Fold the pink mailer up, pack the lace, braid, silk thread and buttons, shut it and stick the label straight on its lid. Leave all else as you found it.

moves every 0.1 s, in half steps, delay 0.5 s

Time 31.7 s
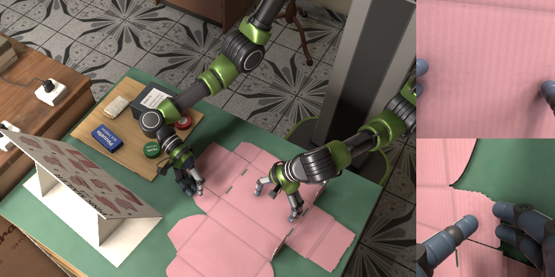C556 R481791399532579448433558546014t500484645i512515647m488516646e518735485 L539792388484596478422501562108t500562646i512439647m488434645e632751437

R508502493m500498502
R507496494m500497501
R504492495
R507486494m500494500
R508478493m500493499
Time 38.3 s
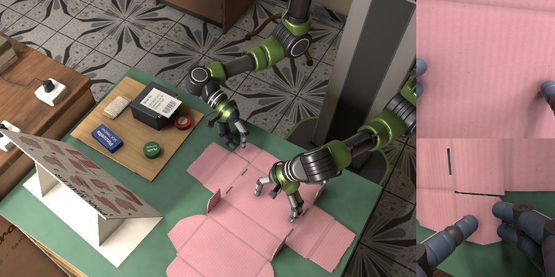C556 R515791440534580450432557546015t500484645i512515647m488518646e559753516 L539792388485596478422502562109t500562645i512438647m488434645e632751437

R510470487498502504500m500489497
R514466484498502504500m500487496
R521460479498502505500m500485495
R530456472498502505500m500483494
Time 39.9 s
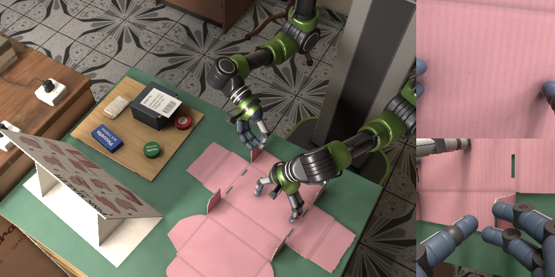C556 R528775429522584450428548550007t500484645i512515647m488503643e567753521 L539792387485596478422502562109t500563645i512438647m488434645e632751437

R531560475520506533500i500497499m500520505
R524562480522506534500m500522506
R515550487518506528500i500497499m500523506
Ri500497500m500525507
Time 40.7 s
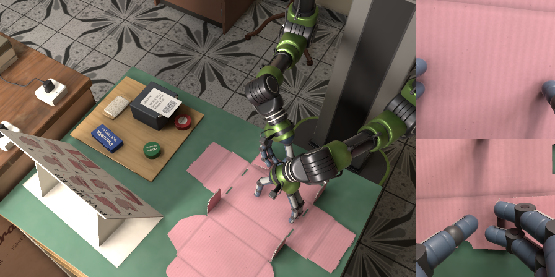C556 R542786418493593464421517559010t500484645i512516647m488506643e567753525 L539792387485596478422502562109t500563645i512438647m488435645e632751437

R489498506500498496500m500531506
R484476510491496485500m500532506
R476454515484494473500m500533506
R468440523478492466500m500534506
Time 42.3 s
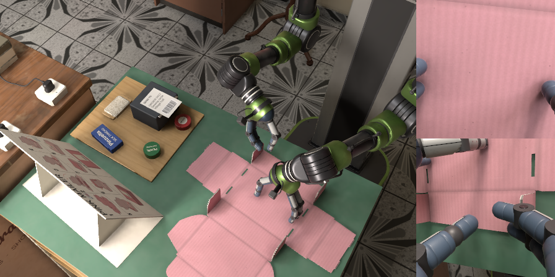C556 R532771426518585451427545551021t500484645i512515646m488529649e567753522 L539792387485596478422502562109t500563645i512438647m488434645e632751437

Rt500497500i500503500m500497498
Rt500488500i500512500m500509499
hold
Rm500508500
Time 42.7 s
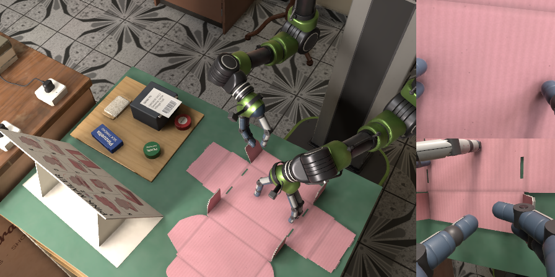C556 R529771429522583449428549549020t500484645i512515646m488528650e566753520 L539792388485596478422502562109t500562645i512438647m488434645e632751437

hold
hold
hold
R502504501506504511500
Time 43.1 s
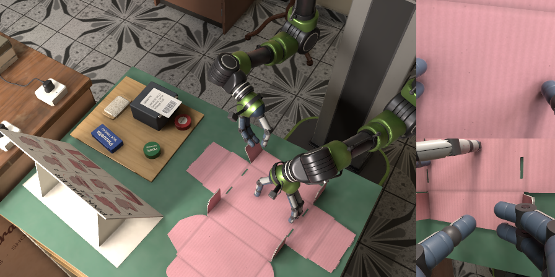C556 R529771429522583449428549549022t500480646i512519646m488519647e566753520 L539792388485596478422502562109t500562645i512438647m488434645e632751437

R506508505513506525500
R510512507518508537500 L506532501
R511514509520510544500 L506534501
R511516509521510547500 L506536501
R511516509521510547500
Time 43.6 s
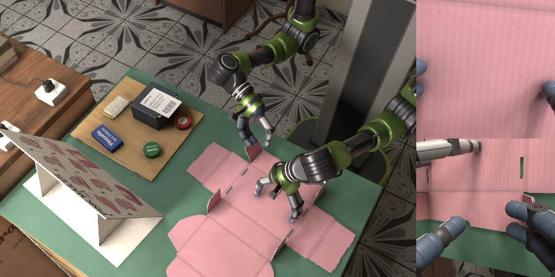C556 R529771429522583449428549549037t500472645i512527646m488527647e566753520 L539792388485596478422502562109t500562645i512438647m488434645e632751437

R510522507518510543500 L506538501
R508532506516508538500
R505542502512506527500
R504552500
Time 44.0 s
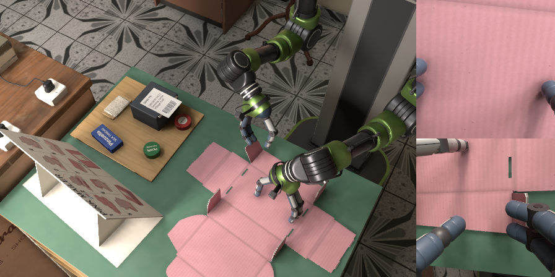C556 R529772430506589455423533555037t500472645i512527646m488527647e569753524 L539792388485596478422502562109t500562645i512438647m488434645e632751437

R501544498
hold
hold
hold
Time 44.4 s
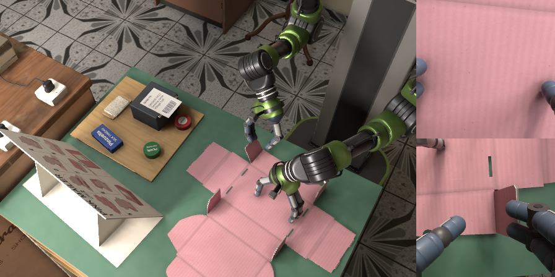C556 R531776432481592465421507561037t500472645i512527646m488527647e571752530 L539792388485596478422502562109t500562645i512438647m488434645e632751437

hold
hold
hold
R497502497
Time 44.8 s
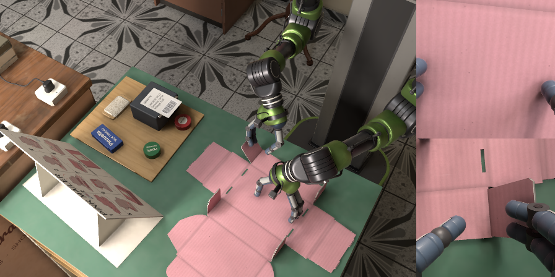C556 R531782432475592469422500563037t500472645i512527646m488527647e572751533 L539792388485596478422502562109t500562645i512438647m488434645e632751436

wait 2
R497502497
Rt500505500i500496500m500495500
hold
Rt500505500i500496500m500495500
Rt500505500i500496500m500495500
Rt500505500i500496500m500495500
Rt500505500i500496500m500495500
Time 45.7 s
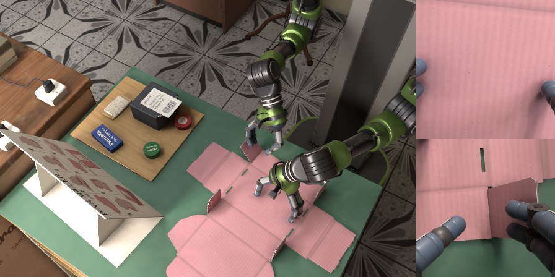C556 R531783432475591468422500563037t500472645i512527646m488527647e572751533 L539792388485596478422502562109t500562645i512438647m488434645e632751436

Rt500505500i500496500m500495500
Rt500505500i500496500m500495500
Rt500505500i500496500m500495500
Rt500505500i500496500m500495500
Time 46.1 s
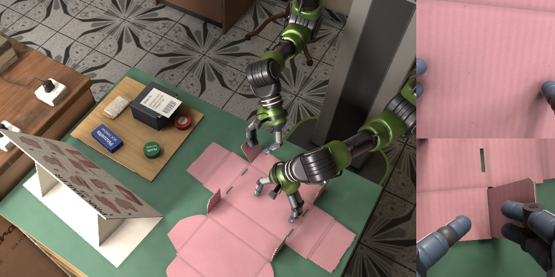C556 R531783432475591468422500563026t500478645i512522646m488521647e572751533 L539792388485596478422502562109t500562645i512438647m488434645e632751436

Rt500505500i500496500m500495500
Rt500505500i500496500m500495500
Rt500505500i500496500m500495500
Rt500504500i500496500m500495500
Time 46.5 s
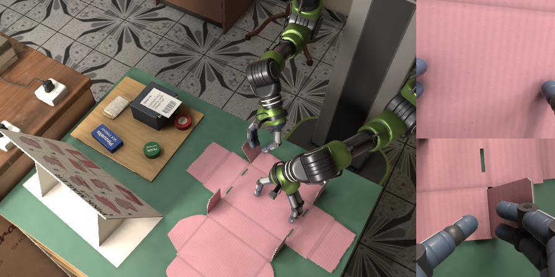C556 R531783432475591468422500563015t500485645i512517646m488515647e572751533 L539792388485596478422502562109t500562645i512438647m488434645e632751436

Ri500495500
Ri500495500
Ri500495500
Rt500503499i500499500m500497499
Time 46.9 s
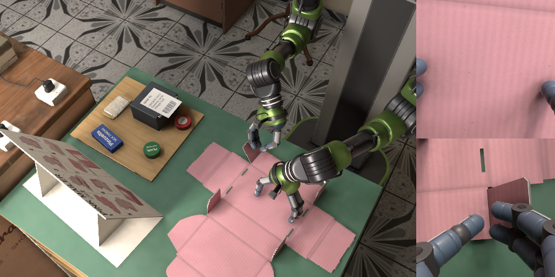C556 R531783432475591468422500563003t500491646i512513646m488509647e572751533 L539792388485596478422502562109t500562645i512438647m488434645e632751436

Rt500508496i500496498m500493497
Rt500511494i500494496m500491495
R495500491t500508496i500495497m500493497
R487490481504500500500t500502499i500500499m500497499
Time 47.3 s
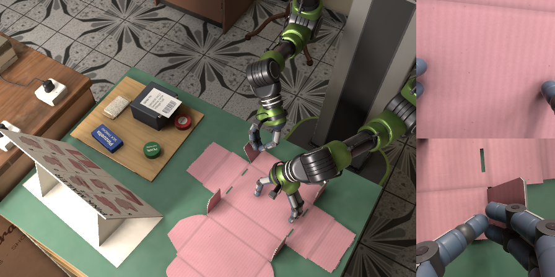C556 R531783432475591468422500563000t500494646i512508647m488505647e572751533 L539792388485596478422502562109t500562645i512438647m488434645e632751436

R478484470510502498500t500501500i500501500m500498499
R471482463512502497500m500498499
R469486457513502495500
R465490456512502497500i500499500
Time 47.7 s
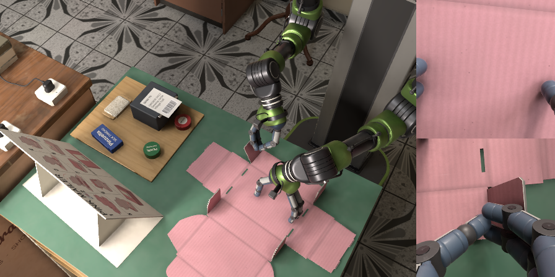C556 R531783432475591468422500563000t500497644i512505646m488503646e572751533 L539792388485596478422502562109t500562645i512438647m488434645e632751436

R465496456512500497500
R465502456512500497500
R467510457513500495500
R467518457515502496500
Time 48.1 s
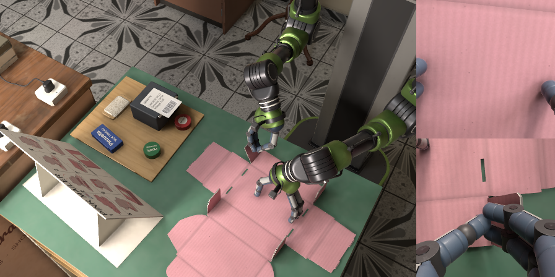C556 R528781429475593472422499563000t500496645i512506645m488504646e569753527 L539792388485596478422502562109t500562645i512438647m488434645e632751436

R470524460515502496500
R471530463512502497500
R474534466512502497500
R476540470512500497500
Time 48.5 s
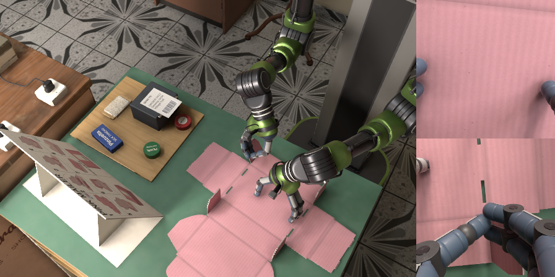C556 R523780422477595478423496563000t500496645i512506646m488504646e562753516 L539792388485596478422502562109t500562645i512438647m488434645e632751437

R481538474512500497500
hold
R495514491
hold
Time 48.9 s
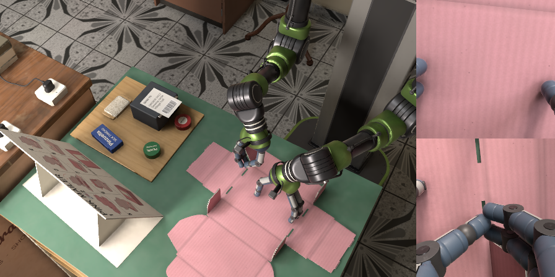C556 R518783416479597486423493563000t500496645i512506646m488504646e557752506 L539792388485596478422502562109t500562645i512438647m488434645e632751437

hold
hold
hold
Rt500501499
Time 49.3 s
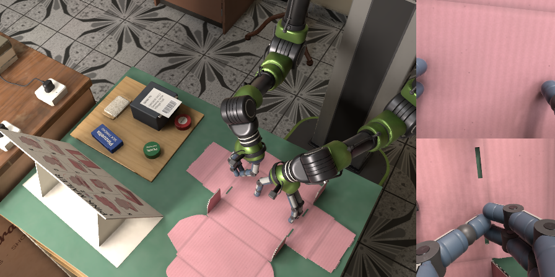C556 R515788412481598492423490563000t500496645i512506646m488504646e553751500 L539792388485596478422502562109t500562645i512438647m488434645e632751437

R498502499
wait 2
R494460504m500499500
R489422510497500497500t500497500i500503500m500503500
R485408524490500489500t500491501i500507501m500509500
R487428538479498478500t500489501i500509501m500510500
R491456549472496470500
R497474551467496465500
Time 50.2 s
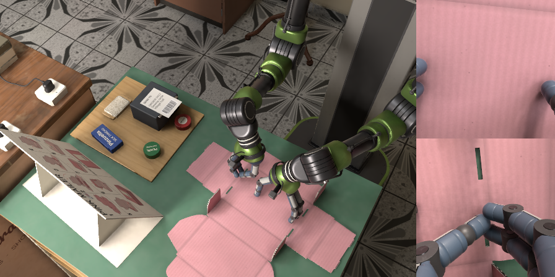C556 R515789412481598493423490563000t500496644i512506646m488504646e553751500 L539792388485596478422502562109t500562645i512438647m488434645e632751436

R497484549467496465500
R499488550466496463500t500499500m500501500
R499492550466494463500
R499492550466494463500
